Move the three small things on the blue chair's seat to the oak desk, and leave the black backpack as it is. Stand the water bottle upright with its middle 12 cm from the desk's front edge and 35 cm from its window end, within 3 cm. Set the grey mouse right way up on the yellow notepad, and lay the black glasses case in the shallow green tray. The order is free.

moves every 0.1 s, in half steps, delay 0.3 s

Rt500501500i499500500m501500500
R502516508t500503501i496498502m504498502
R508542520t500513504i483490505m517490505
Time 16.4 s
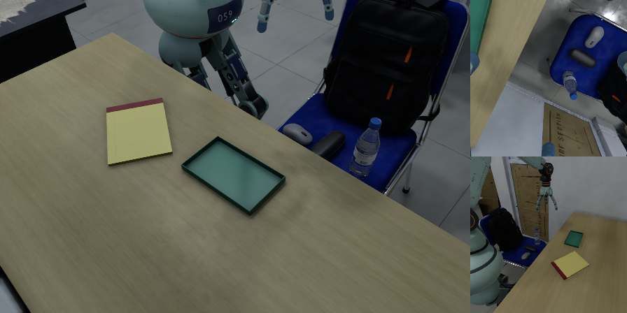C547 R521597443499600500570500571142t500418647i571541647m429541647e494497517

R512564532501500502500t500505501i494496502m506496502
R514576538t500513503i483490504m517490504
R517584541503502501500t500499499i501501499m499501499
R518592545t500509501i489494501m511494501
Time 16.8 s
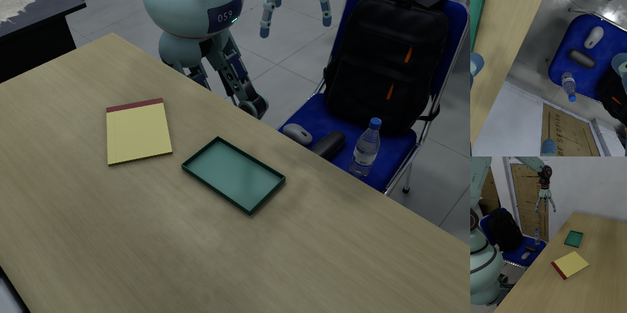C547 R522603446499600500570501571130t500425649i563536650m437536650e495497516

R519596547501500502500t500491496i512507495m488507495
R517594547501500502500t500492497i511506496m489506496
R517594549
R519594548501500502500
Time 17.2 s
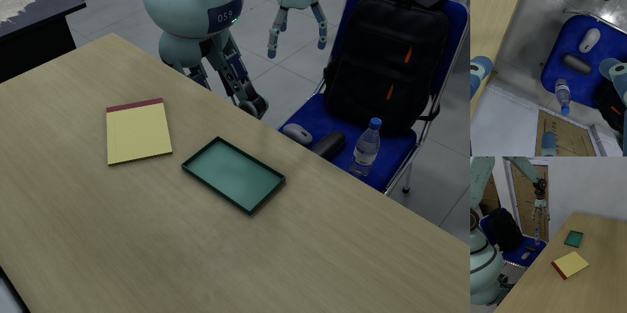C547 R526622456498600501571501571114t500431650i555532651m445532651e499500514

R519596548
R519596548
R517594549502502499500
R517594549503502501500
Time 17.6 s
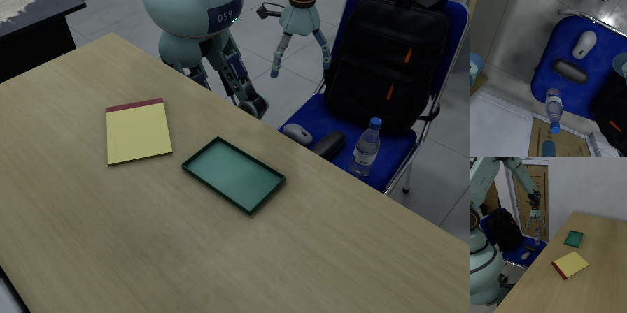C547 R530642466496600502570501571139t500422647i567539647m433539647e507507509

R519594548
R519594548
R517594549502500499500
R517592549
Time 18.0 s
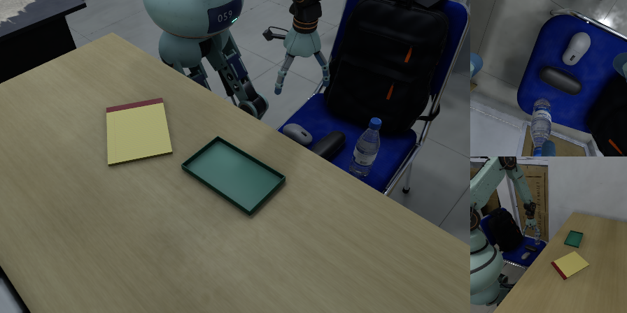C547 R534663477495600503571501570140t500422646i567539647m433539647e516519503

R519594548
R519596547503500501500
R514594544
R512592538
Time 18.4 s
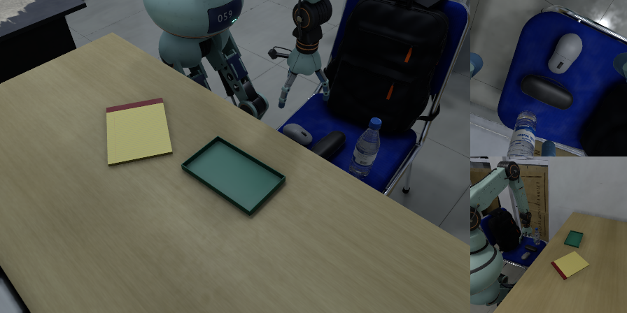C547 R538684487495600504571501570140t500422646i567539647m433539647e527535500

R510584531500502500500
R505580524
R503570516
R499560509
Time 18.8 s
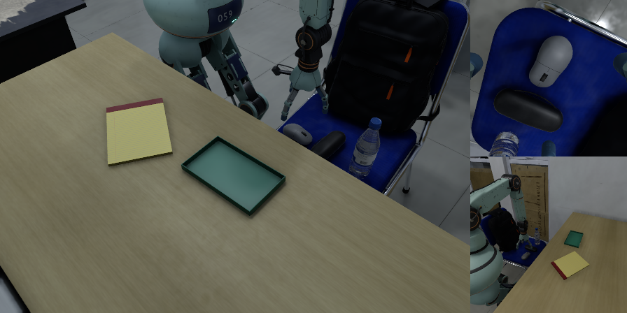C547 R541704496494600506571500570140t500422646i567539647m433539647e536553500

R497540505500500500500
hold
R500502500
hold
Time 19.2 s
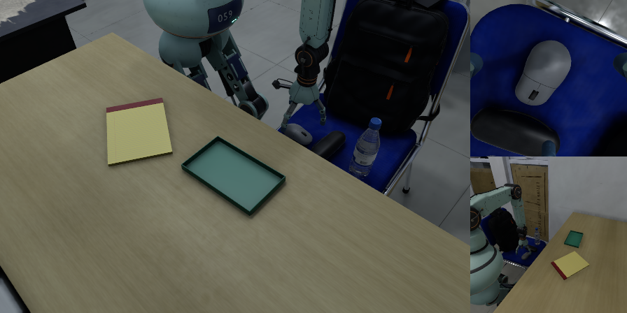C547 R542718499494600506572500570140t500422646i567539647m433539647e539568500

Rt500502500i499500500m501500500
R504514499t500514500i490494500m510494500
R511534496t500513500
R514546498t500511500i491495500m509495500
R510548499t500505500i491495500m509495500
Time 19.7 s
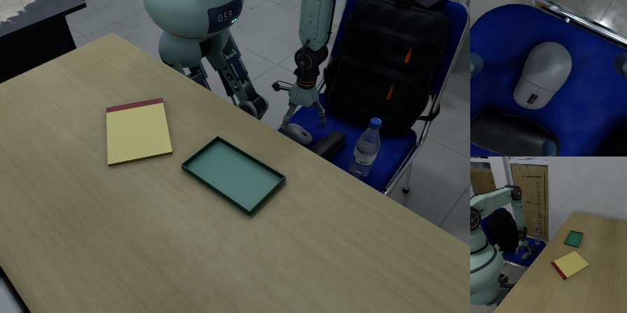C547 R542719499494600506572500570138t500423646i567539647m433539647e539570500

R504544501t500504500i491495500m509495500
R501536502499500498500t500504500i491495500m509495500
R498522501t500506500i491495500m509495500
R498510501t500507500i491495500m509495500
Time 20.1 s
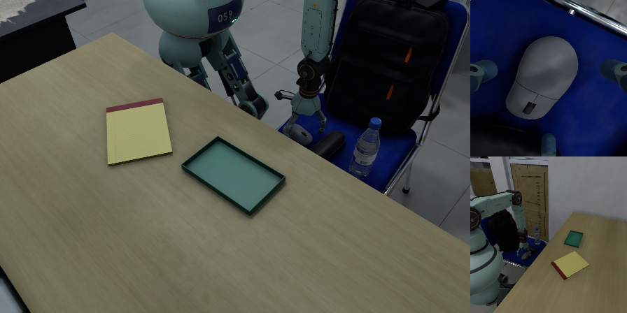C547 R544729499493600506572501570110t500436647i554531647m446531647e540579501

Rt500508500i491495500m509495500
Rt500508500i496498500m504498500
Rt500508500i496498500m504498500
Rt500508500
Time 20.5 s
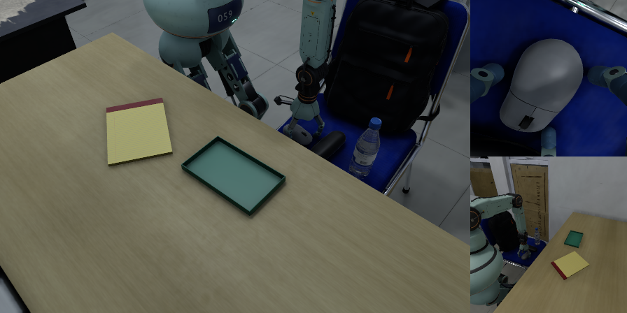C547 R544733499494600506572500570089t500444647i544525647m456525647e540584501

Rt500501500i493496499m507496499
Rt500505499i486492497m513492497
Rt500510498i480488495m519489495
Rt500513498i484489496
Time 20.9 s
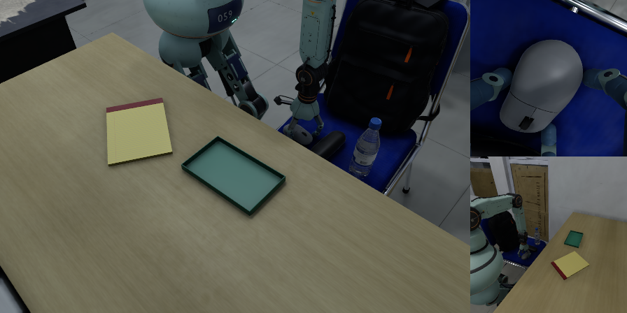C547 R544733499494600506572500570077t500452647i540524647m461523647e540584501

Rt500518497i486486496m511493497
Rt500519497i489484496m505494499
Rt500517497i490483496m503494499
Rt500516498i491482496m503493499
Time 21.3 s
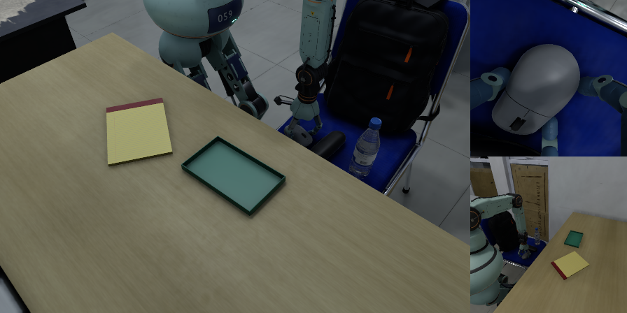C547 R544733499494600506572500570063t500450647i531523646m474516644e540584501

hold
R500490500i492480496m503492499
R502468499
R499446498501502502500m501493499
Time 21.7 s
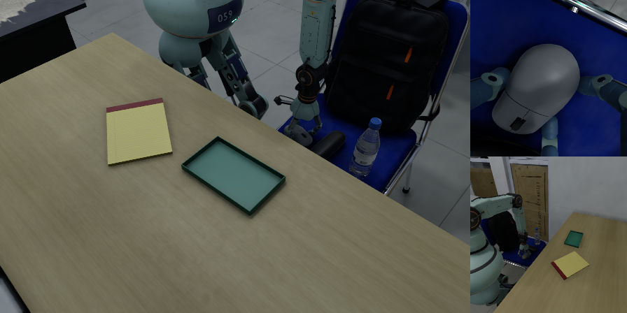C547 R544733499494600506572500570063t500450647i531522646m475516645e540584501

R494428495501506504500
R489414493501510504500
R481404487501514502500m499493499
R473402481501518502500
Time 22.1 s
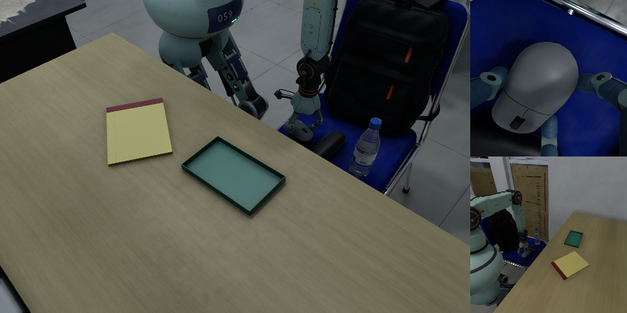C547 R544725499494600506573500569063t500449647i532520646m475515645e540578501

R463402476499520503500
R456406472498520501500m499492499
R450410467498520501500
R447412466496520501500
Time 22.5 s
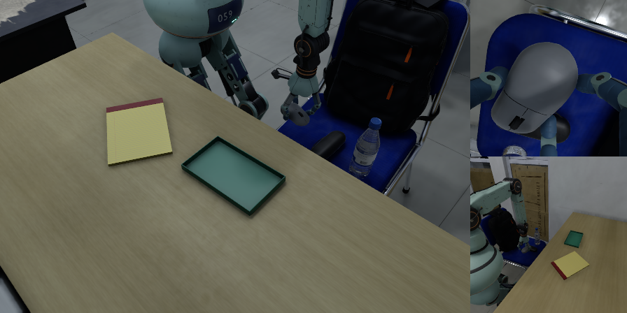C547 R539704496493600507580502560063t500449647i532520646m474515645e536558499

R445412465496520501500i492484496m498492499
R445412465498520501500
R445416465501520502500
R442416462499520504500
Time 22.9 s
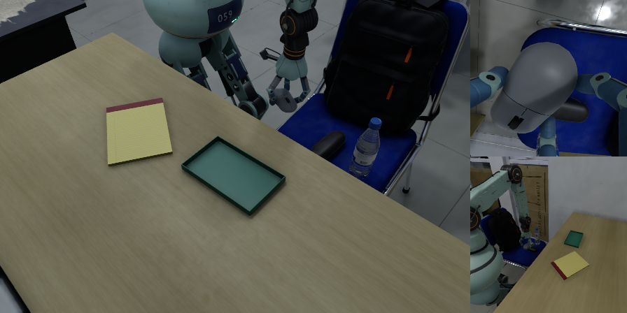C547 R528685489494600505588503547063t500448647i531519646m474514645e526539497

R437418461499520504500
R434422458501520502500
R431428454501520502500
R429436453501520502500
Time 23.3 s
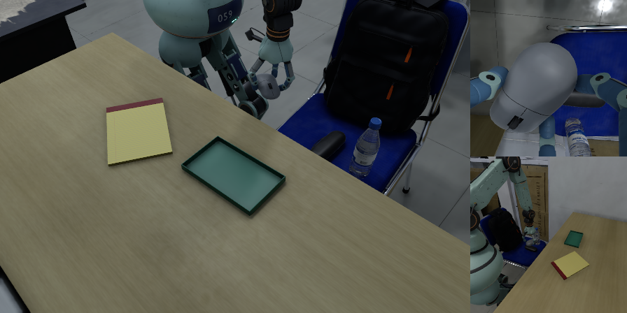C547 R516666481494600505594504533063t500448647i531520646m473513645e512522498

R424440451499520503500
R421448449499518503500
R416456445501520502500
R416464445501520502500
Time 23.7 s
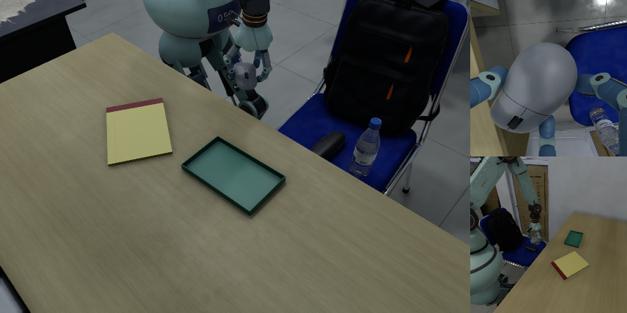C547 R500651471494600506598505519063t500448647i531520646m473513645e498510501

R413472443501520502500
R411480442501520502500
R409490443501520502500
R408496441500520500500
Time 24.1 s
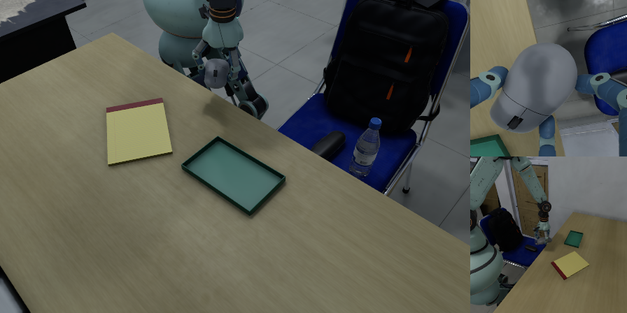C547 R482642460494600507600505504063t500448647i531519646m473513645e487506501

R408498441500520500500
R408500441498520501500
R409504443498520501500
R414510445500518500500
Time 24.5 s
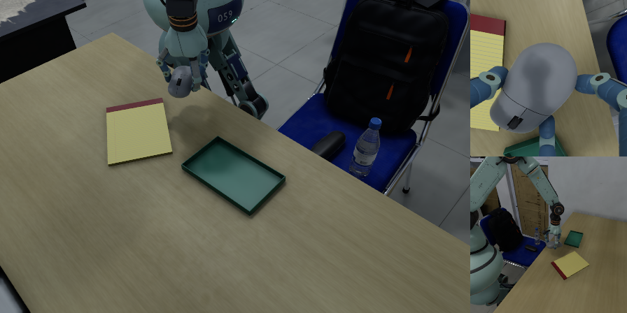C547 R462640448496600509599505489063t500448647i531519646m473513645e476509496

R424520452500516500500
R437530461498516501500
R453538471498512501500
R469544480498508501500
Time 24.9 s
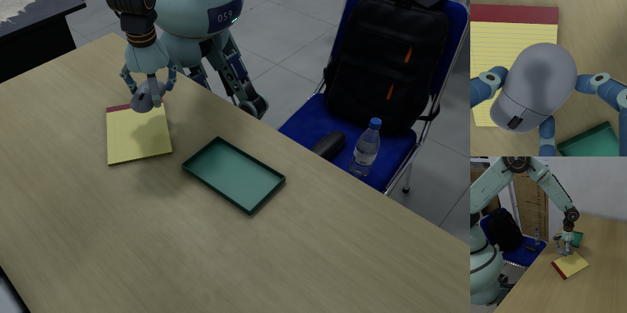C547 R443642435498599510597505475063t500448647i531519646m473513645e464517489

R484544490498506501500
R494536495
R499518498
hold
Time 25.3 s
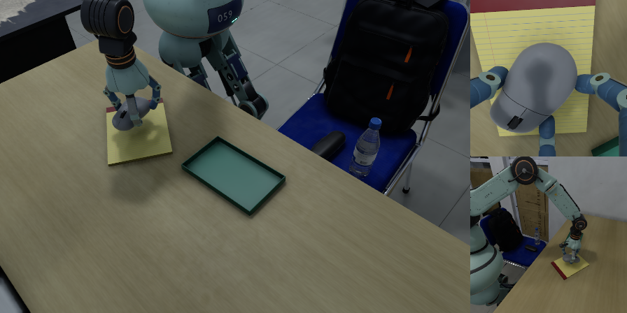C547 R434650430499600509594504467063t500448647i531519646m473513645e457527483

hold
hold
R500502500t500517498i494486497m498496500
R500506500t500516498i495487497m497497500
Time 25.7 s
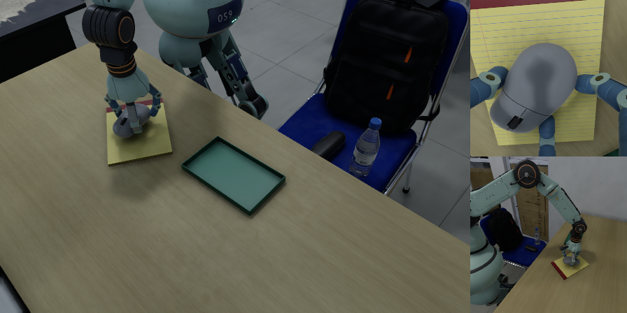C547 R434654429499600509594504466063t500448647i531519646m473513645e456530482

R500510500t500515498i496488498
R500510500t500514498m497498500
R501510502i497489498
R501510502t500513499
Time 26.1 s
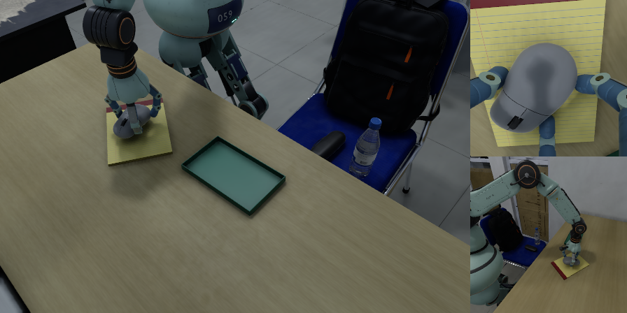C547 R434655429499600509594504466064t500448647i531520646m473514645e456531482

R500512500i497490498
R500512500m498498500
R500500500
hold
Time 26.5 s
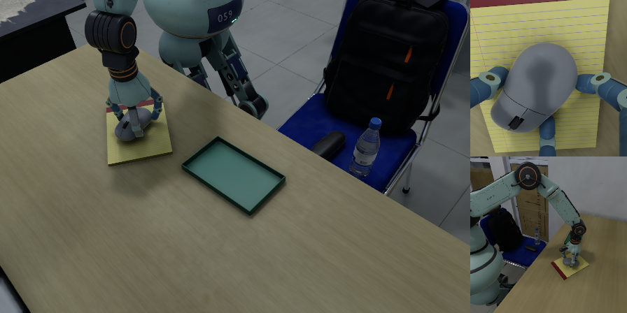C547 R434657430499600509594504466065t500448646i532520646m472514645e456532481

hold
hold
hold
hold
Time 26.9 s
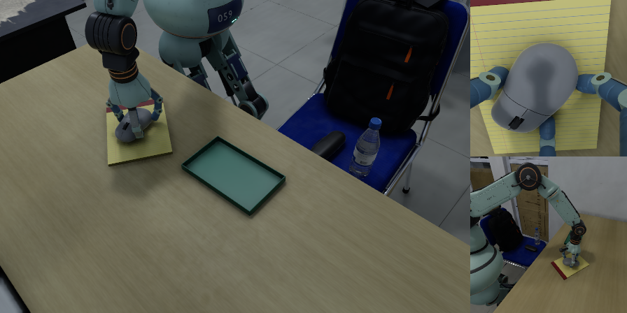C547 R434657430499600509594504466065t500448647i532520646m471515646e456533481

Rt500512499i496492499
Rt500506500i498495500m499499500
Rt500499500i501500500m499500500
Rt500497500i502501500m498501500
Rt500496500i504502500m496502500
Rt500489500i516508500m482511501
Rt500477500i526513500m472517501
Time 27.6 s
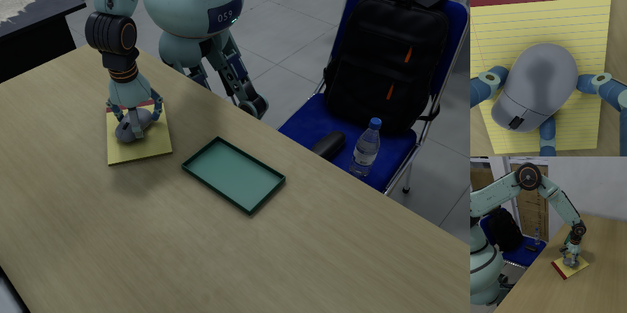C547 R434657430499600509594504466067t500447647i532521647m471515646e456533481

Rt500475500i533517500m464522501
Rt500485500i526514499m472517499
Rt500494500i515508499
Rt500496499m494504499
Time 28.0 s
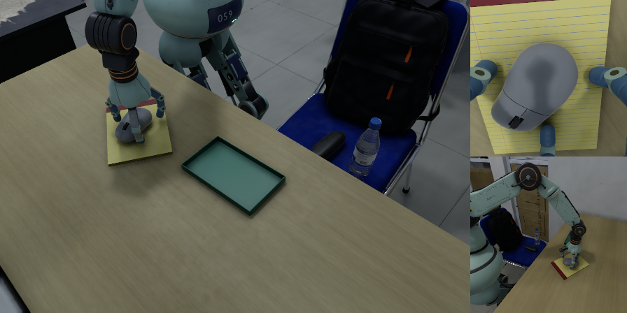C547 R434657430499600509594504466106t500430647i550530647m452527648e456533481

hold
Rt500498499
Rt500501500
hold
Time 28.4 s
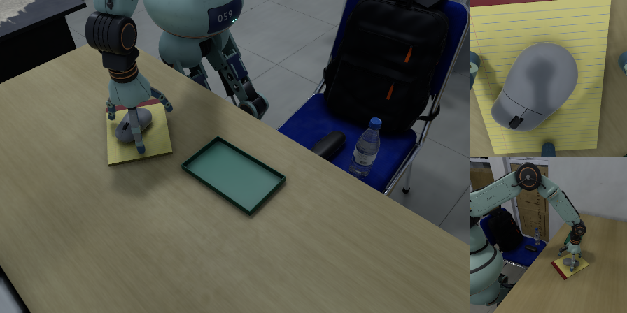C547 R434657430499600509594504466142t500419647i571541647m430540646e456533481

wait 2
R500498500
R500496500
R500486500
R499470498
R503454497
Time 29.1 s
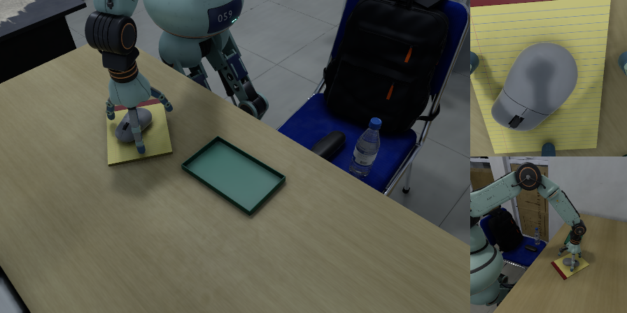C547 R434657430499600509594504466142t500418646i571541647m429541647e456532481

R507440496500502500500
R520430502
R539426511497504499500
R566444523498506501500
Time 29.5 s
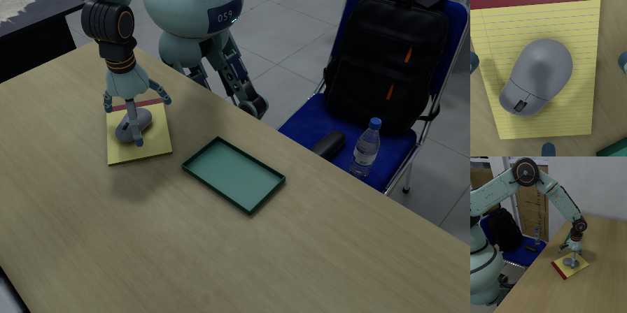C547 R434650429499600509594504466142t500418646i571541647m429541647e456529483

R587472536499506503500
R599496540499506503500
R600510544496508501500
R602516546496508501500
